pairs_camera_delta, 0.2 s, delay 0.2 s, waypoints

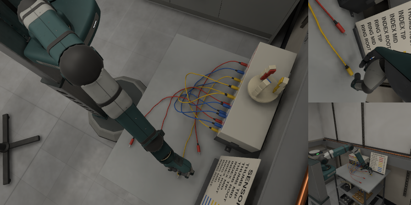R 103 292 859, -1 69 73, 95 24 -21, 10, tips 17 29 106, 18 64 107, 6 44 74. Base. Camera 945, -13 -31 -94

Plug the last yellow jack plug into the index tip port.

position x=+1 y=+3 z=+9 rotation rx=-0.4 ry=-0.2 rz=-0.2 thumb thumb_x=+0 thumb_y=+0 thumb_z=+0 index index_x=+0 index_y=-1 index_z=+0 middle middle_x=+0 middle_y=+0 middle_z=+0 | base forward=+0 left=+0 turn_left=+0.0
